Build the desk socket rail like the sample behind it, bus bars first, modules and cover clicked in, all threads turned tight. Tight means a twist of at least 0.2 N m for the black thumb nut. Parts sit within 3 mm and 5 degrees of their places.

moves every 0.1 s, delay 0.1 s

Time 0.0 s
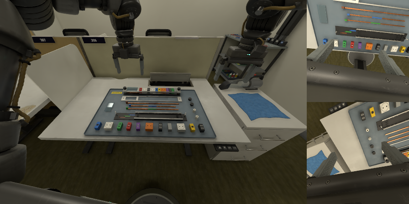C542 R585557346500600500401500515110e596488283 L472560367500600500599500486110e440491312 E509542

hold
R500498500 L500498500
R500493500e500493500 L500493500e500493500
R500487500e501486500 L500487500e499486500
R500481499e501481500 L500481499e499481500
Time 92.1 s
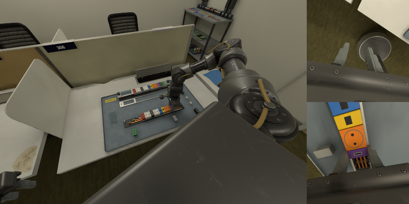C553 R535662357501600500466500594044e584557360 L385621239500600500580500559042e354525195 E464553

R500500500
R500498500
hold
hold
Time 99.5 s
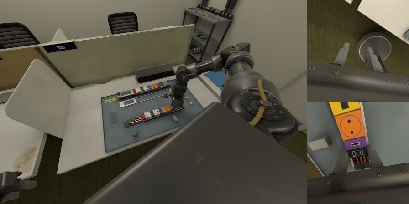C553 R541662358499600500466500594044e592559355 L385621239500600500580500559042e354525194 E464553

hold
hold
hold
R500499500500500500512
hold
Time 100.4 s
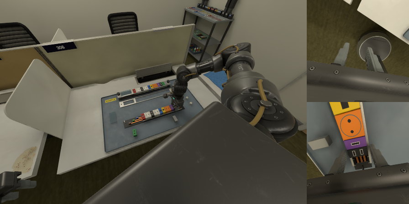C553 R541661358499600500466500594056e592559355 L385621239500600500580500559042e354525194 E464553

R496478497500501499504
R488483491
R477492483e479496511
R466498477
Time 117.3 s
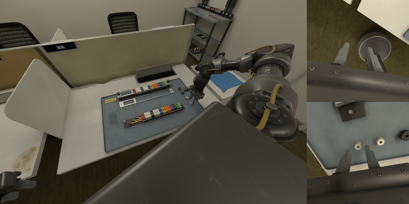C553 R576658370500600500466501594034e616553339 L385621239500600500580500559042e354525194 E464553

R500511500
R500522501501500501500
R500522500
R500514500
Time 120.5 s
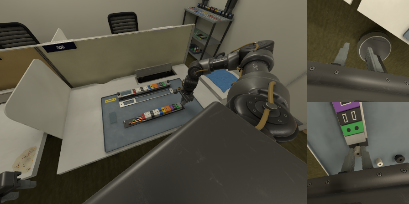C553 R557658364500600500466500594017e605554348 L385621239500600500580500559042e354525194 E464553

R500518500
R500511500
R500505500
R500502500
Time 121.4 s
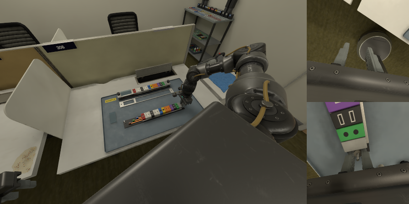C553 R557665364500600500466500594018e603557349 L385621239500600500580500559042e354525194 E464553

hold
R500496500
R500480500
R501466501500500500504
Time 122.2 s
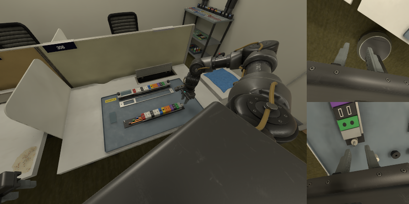C553 R560654369500600500466500594034e608553347 L385621239500600500580500559042e354525194 E464553

R525509535e497499502
R518513525e493501505
R510509513e494502505
R503503504
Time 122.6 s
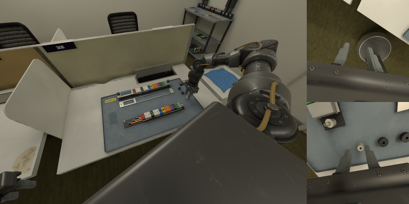C553 R570657383500600500466500594034e606553347 L385621239500600500580500559042e354524194 E464553

hold
hold
R500512499
R501522499
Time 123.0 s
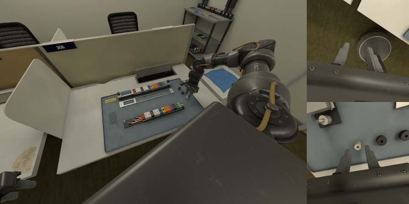C553 R571658384500600500466500594034e606553348 L385621239500600500580500559042e354524194 E464553

R501521500
R500514500
R500507500
R500502500
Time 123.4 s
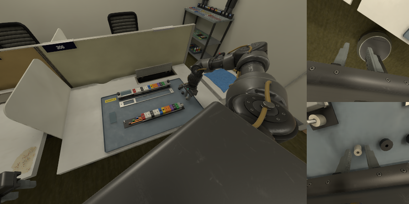C553 R571665384500600500466500594034e603556349 L385621238500600500580500559042e354524194 E464553

hold
R500500499500500500466
hold
hold
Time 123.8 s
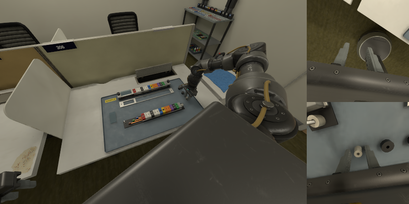C553 R571667384500600500466500594034e603557349 L385621239500600500580500559042e354524194 E464553

hold
hold
hold
R500498500
R500488500
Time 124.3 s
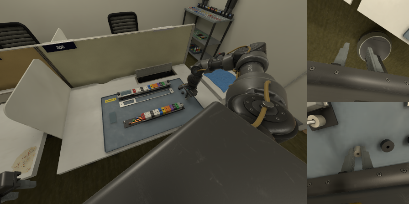C553 R571666384500600500466500594017e603556349 L385621239500600500580500559042e354524194 E464553

R498477499
R489469495
R478468490
R465478483
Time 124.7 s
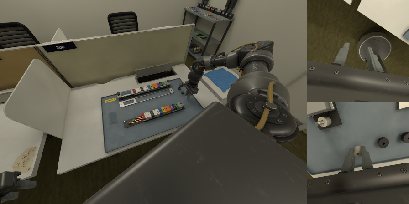C553 R569658383500600500466500594017e605553347 L385621239500600500580500559042e354524194 E464553

R455490478
R450498476e474497517
R449500476
R450500476
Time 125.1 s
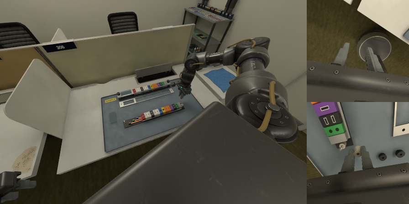C553 R551652374500600500466500594017e599551352 L385621239500600500580500559042e354524194 E464553

R450500475
R449500475
R450500476
R451500477e454503513
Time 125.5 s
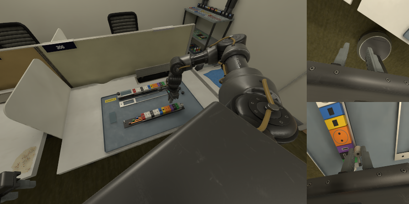C553 R529652363500600500466500594017e582553360 L385620239500600500580500559042e354524194 E464553

R450500476e448502511
R451500476e447503508
R451500476e447503505
R450499476
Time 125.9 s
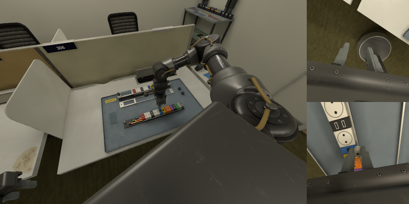C553 R510653354500600500466500594017e560555365 L385622239500600500580500559042e354525194 E464553

R449499476
R450500475
R450500475
R451500476
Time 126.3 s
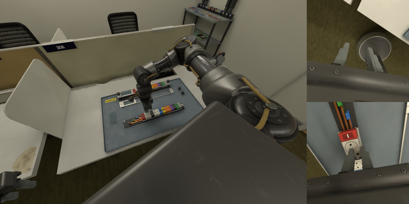C553 R486652342500600500466500594017e536556364 L385621239500600500580500559042e354524194 E464553

R450499476
R450499476
R453500477e452499479
R461501481e462500481
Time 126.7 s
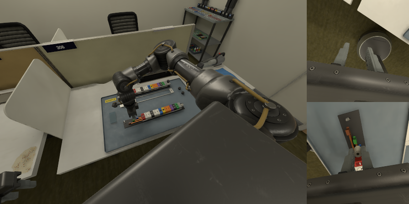C553 R464652332500600500466500594017e513558357 L385621239500600500580500559042e354524194 E464553

R472500487
R486500493
R496500498
hold
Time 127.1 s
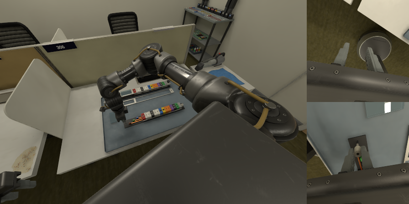C553 R452652325500600500466500594017e501558351 L385621239500600500580500559042e354524194 E464553

hold
R500502500
R500505500
R501507500
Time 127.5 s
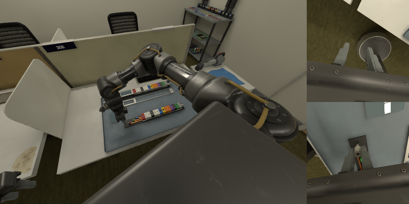C553 R451652325500600500466500594017e500559350 L385621239500600500580500559042e354524194 E464553

R501509500
R500515500
R500520500
R500521500
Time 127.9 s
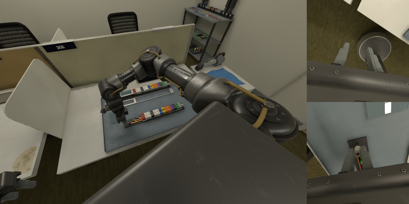C553 R451657325500600500466500594017e500562350 L385621239500600500580500559042e354524194 E464553

R500518500
R500511500
R500505500
R500502500
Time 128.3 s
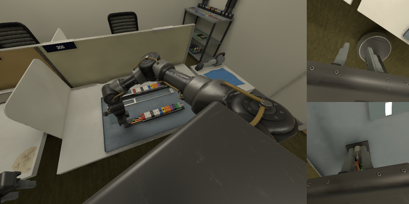C553 R451665325500600500466500594017e500567348 L385621239500600500580500559042e354524194 E464553

hold
hold
R500500500500500500513
hold
hold
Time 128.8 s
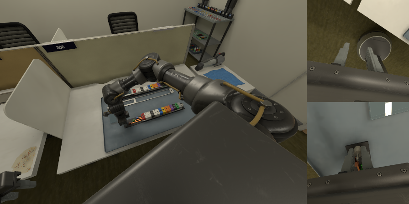C553 R451665325500600500466500594017e500567348 L385621239500600500580500559042e354524194 E464553

hold
R500496500
R500480500
R501465502500500500537
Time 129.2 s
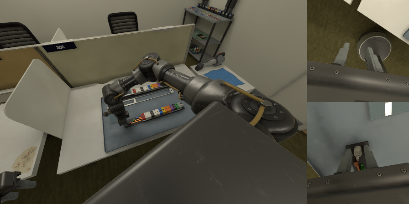C553 R451665325500600500466500594030e500567348 L385621239500600500580500559042e354524194 E464553

R505471509
R509485519
R514495532
R518499541
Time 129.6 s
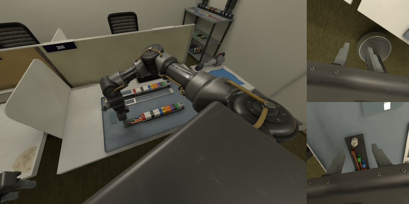C553 R453653330500600500466500594067e503559352 L385621239500600500580500559042e354524194 E464553

R520500544
R520500544
R520500544
R519500544
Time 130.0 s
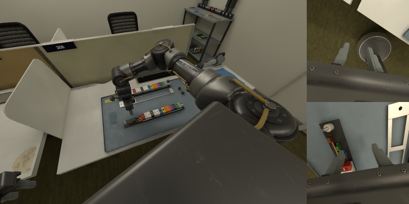C553 R461653348500600500466500594067e515557358 L385621239500600500580500559042e354524194 E464553

R519500544
R520500545
R520502545
R519504543
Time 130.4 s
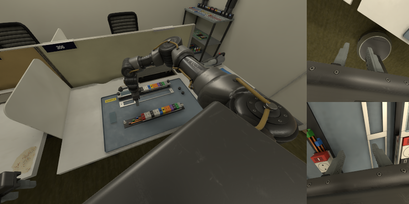C553 R468653365500600500466500594067e523556361 L385621239500600500580500559042e354524194 E464553

R516510534
R511514524
R505510512
R501504504
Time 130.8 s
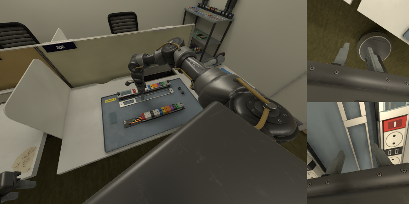C553 R476656382500600500466500594067e525558361 L385621239500600500580500559042e354524194 E464553

hold
hold
R500513499
R500525499
